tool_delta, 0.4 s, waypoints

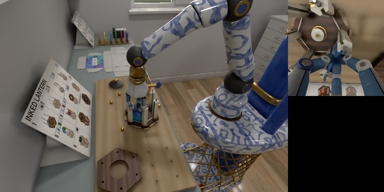R -15 500 524, 0 100 5, -30 5 -95, 3, tips 0 -12 147, 7 5 146, -6 5 146. Base. Camera 639, 2 64 77, 100 -3 0

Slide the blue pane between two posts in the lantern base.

R500500501500500500509t500495499i503502500m497502500 B500500500
